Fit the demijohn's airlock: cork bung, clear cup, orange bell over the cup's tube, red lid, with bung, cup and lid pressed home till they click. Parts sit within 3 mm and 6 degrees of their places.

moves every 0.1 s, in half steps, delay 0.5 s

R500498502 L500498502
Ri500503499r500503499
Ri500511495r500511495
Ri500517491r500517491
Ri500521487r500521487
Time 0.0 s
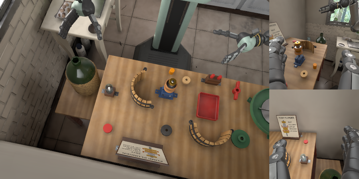C570 R450678372494528404400499506126t500425645i523574647m500574647r477574647e445719477 L605702378402507484484503599126t500576645i523426647m500426647r477426647e702714461

Ri500516489r500516489
Ri500511492r500511492
Ri500507495r500507495
hold
Ri500502498r500502498
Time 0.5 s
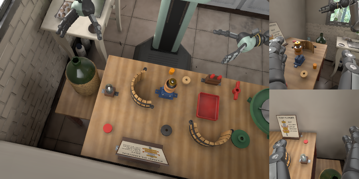C570 R450678372494529404400499506126t500425645i523586641m500574647r477586641e445718477 L604702378402508484484503599126t500576645i523426647m500426647r477426647e702714461

R512506497t500504500m500496500e499492508
R529516487504498500500t500507500m500493500e490484521
R544532472508496501500t500510500m500490500e478466524
R556546455512494501500t500511500m500490500e472458505
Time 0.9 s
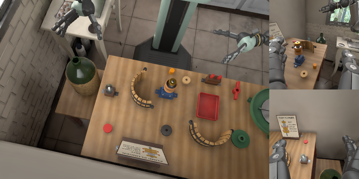C570 R450678372494529404400499506126t500424645i523602630m500574647r477602630e445718477 L604702378402508484484503599126t500576645i523426647m500426647r477426647e702714461

R565554446514490501500t500509500m500490500e470456481
R571556445516486501500t500508499m500490499
R578558451518484500500t500506499m500489499
R581554461518482502500t500506500m500489500e473446448
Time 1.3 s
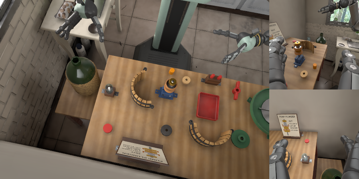C570 R454680370495530405400499505121t500430645i523598633m500568647r477598633e444717479 L604702378402508484484503599126t500576645i523426647m500426647r477426647e702714461

R584552472518482502500t500507500m500489500e488464431
R586550478520482502500t500508500m500489500e497482418
R591550484520482502500t500509500m500495500e506490409
R593548489522482504500t500509500m500495500e511486401
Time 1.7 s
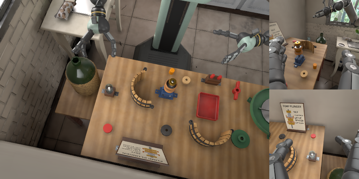C570 R471694356503543410400498495094t500441645i523598633m500553646r477598633e435703474 L604702378402508484484503599126t500576645i523426647m500426647r477426647e702714461

R596546497522484504500t500509500m500496500e517480398
R599546503522486504500t500509499e525476395
R601546509522488504500t500501500m500493500e532472393
R602544513523490506500t500516498i500502498m500472494r500502498e540462390
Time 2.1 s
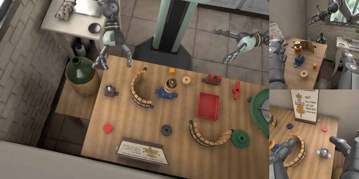C570 R490707351513556418402498482075t500449645i523598633m500541646r477598633e434697457 L604702378402508484484503599126t500576645i523426647m500426647r477426647e702714461

R600540515523494506500t500502500i500505496m500501500r500505496e546446389
R602540519522496504500t500505499m500501500e556430390
R600540523518500504500t500498500i500504496m500514502r500504496e565428396
R599538525512504503500i500503497r500503497e581432402
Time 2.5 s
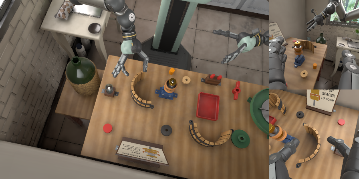C570 R512717351519569431404499472062t500457645i523598633m500537646r477598633e439693434 L604702378402508484484503599126t500576645i523426647m500426647r477426647e702714461

R599536527508508501500i500503497r500503497e594438407
R599536529508510501500e612440411
R599534529506510501500e627440420
R599534529504510502500e635434438
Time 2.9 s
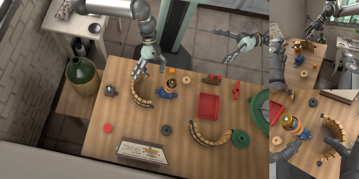C570 R534727354518580442405500469052t500463644i523600631m500532646r477600631e452679411 L605702378402507484484503599126t500576645i523426647m500426647r477426647e702714461

R599534529504508502500i500504496r500504496e646432451
R597536529504508502500e650436468
R593540524504508500500e641448485
R582550515e630468498
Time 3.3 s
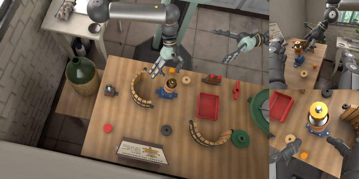C570 R553734359514583446403500475057t500462645i523600632m500537646r477600632e469669395 L605702378402507484484503599126t500576645i523426647m500426647r477426647e702714461

R559552509502502500500e588500500
R530548503e546526498
R508536501500500498500
R500516502
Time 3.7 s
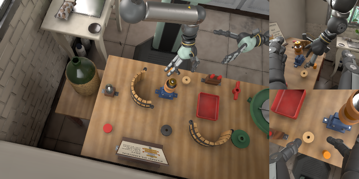C570 R578744365509585447402499482058t500462645i523600631m500537646r477600631e509651384 L605702378402507484484503599126t500576645i523426647m500426647r477426647e702714461

hold
hold
hold
hold
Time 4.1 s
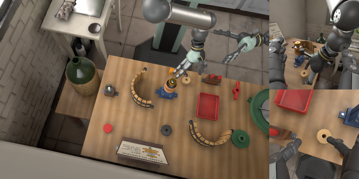C570 R586754366508585448401500484058t500462645i523600631m500537646r477600631e522654384 L605702378402507484484503599126t500576645i523426647m500426647r477426647e702714461

hold
R496498502
R496496504
hold
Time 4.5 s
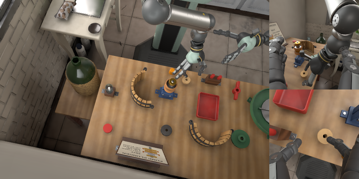C570 R587755366509585448401500483058t500462645i523600631m500537646r477600631e522654384 L605702378402507484484503599126t500576645i523426647m500426647r477426647e702714461

R498498502
hold
R496500500
R481506492
R468512483
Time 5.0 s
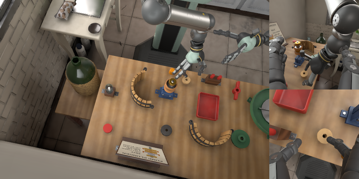C570 R586754366509585448401500483058t500462645i523600631m500537646r477600631e522654384 L605702378402507484484503599126t500576645i523426647m500426647r477426647e702714461

R466524483
R475532488
R486534495
R496528500
R498516502
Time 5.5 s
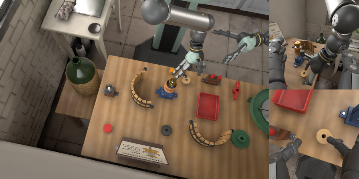C570 R584756364509585448401500483058t500462645i523600631m500537646r477600631e518655383 L605702378402507484484503599126t500576645i523426647m500426647r477426647e702714461

hold
hold
hold
Rt500503500i500503498m500497500r500503498
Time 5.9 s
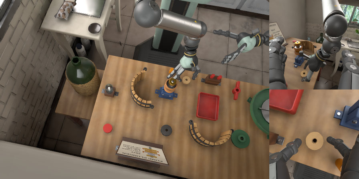C570 R579763362509585448401500483058t500462645i523600631m500537646r477600631e515659383 L605702378402507484484503599126t500576645i523426647m500426647r477426647e702714461

R498496502500498500500t500505500m500495500
hold
R498498502500502500500t500505500m500495500
Rt500505500m500495500
R500498502m500495500
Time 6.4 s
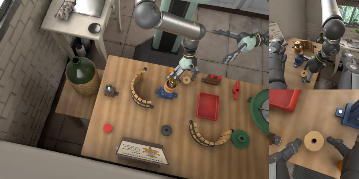C570 R579764362509585448401500483058t500462645i523600631m500537646r477600631e515660383 L605702378402507484484503599126t500576645i523426647m500426647r477426647e702714461

Rt500504500m500495500
R498496502t500504500m500495500
R498482502t500504500m500499500
R494464503t500507498i500498502m500489497r500498502
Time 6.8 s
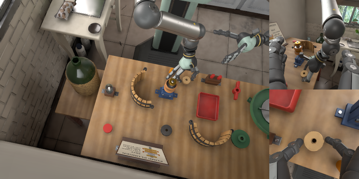C570 R579764362509585448401500483049t500466645i523602629m500532646r477602629e515660383 L605702378402507484484503599126t500576645i523426647m500426647r477426647e702714461

R478446504500502500500t500514496i500494505m500477492r500494505
R458430504500504500500t500520493m500467486
R438426506502504500500i500494505m500469487r500494505
R422430505504506500500t500521493i500494505m500469487r500494505
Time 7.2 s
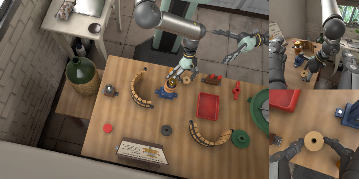C570 R579763362509585448401500484040t500470645i523603629m500528647r477603629e515659383 L605702378402507484484503599126t500576645i523426647m500426647r477426647e702714461

R412440502504508502500i500493505r500493505
R408448500504508502500i500493505r500493505
R404456501506508501500
R400464501506508499500i500495503r500495503e398472551
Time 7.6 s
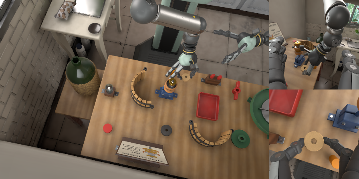C570 R573750362508585448401500485036t500471644i523597633m500525646r477597633e505648385 L605702378402507484484503599126t500576645i523426647m500426647r477426647e702714461

R398472501504508500500
R398478503504508502500
R394484504504510502500i500496502r500496502
R394490506504510500500
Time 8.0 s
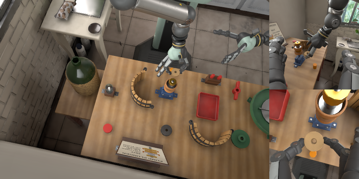C570 R556739362505586450401500490036t500472644i523591639m500526646r477591639e490641390 L605702378402507484484503599126t500576645i523426647m500426647r477426647e702714461

R392496510502510500500
R393500512500510500500i500496502m500469488r500496502e419518584
R393502516500510500500
R395506520498510502500
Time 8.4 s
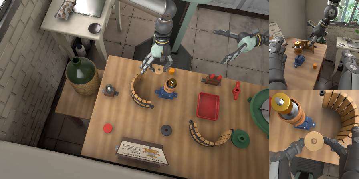C570 R531732362502588453400500497036t500472644i523586642m500526646r477586642e462637406 L605702378402507484484503599126t500576645i523426647m500426647r477426647e702714461

R396508526496510502500
R398508529496510500500
R399510533496510500500
R401510537496510502500
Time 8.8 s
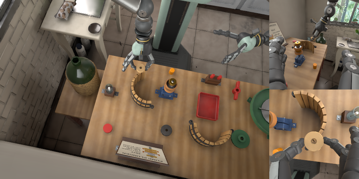C570 R508732364499589454400501504036t500472644i523582644m500526646r477582644e444642425 L605702378402507484484503599126t500576645i523426647m500426647r477426647e702714461

R405510541494510503500
R404508545494508503500
R404506551496508500500
R406504553496508500500
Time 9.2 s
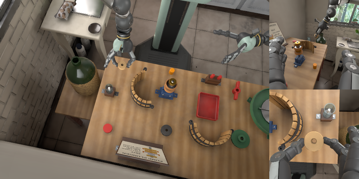C570 R485734369495588453401500512036t500472644i523580644m500526646r477580644e431652449 L605702378402507484484503599126t500576645i523426647m500426647r477426647e702714461

R412502550496506502500e520564609
R418500548498506502500e524560590
R437498534
R452498522
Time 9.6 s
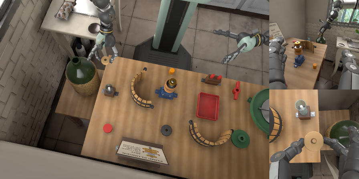C570 R463736378491586450402500518036t500472644i523580644m500526646r477580644e427666477 L604702378402508484484503599126t500576645i523426647m500426647r477426647e702714461

R475498512500502500500
L502500502
hold
hold
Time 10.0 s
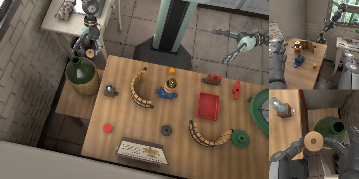C570 R445737389488585449403500523036t500472644i523580644m500526646r477580644e432678496 L604702378402508484484503599126t500576645i523426647m500426647r477426647e702714461

hold
hold
R504498502
hold
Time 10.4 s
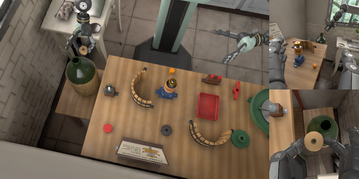C570 R440737390488585449403500523036t500472644i523580644m500526646r477580644e433679499 L604702378402508484484503599126t500576645i523426647m500426647r477426647e702714461

hold
hold
R487498491
R470498479
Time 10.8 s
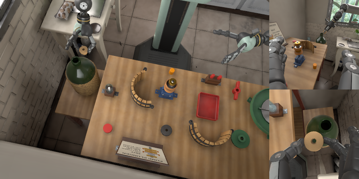C570 R440737390488585449403500523036t500472644i523580644m500526646r477580644e433679498 L604702378402508484484503599126t500576645i523426647m500426647r477426647e702714461

R455500470500500502500
R449504467
R457508472500500502500
R474512482
R487512493
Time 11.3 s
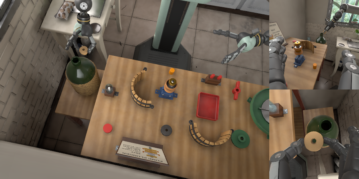C570 R438736389488585449403500523036t500472644i523580644m500526646r477580644e432677496 L605702378402508484484503599126t500576645i523426647m500426647r477426647e702714461

R498510500
R502506502
R502508502
R502508502
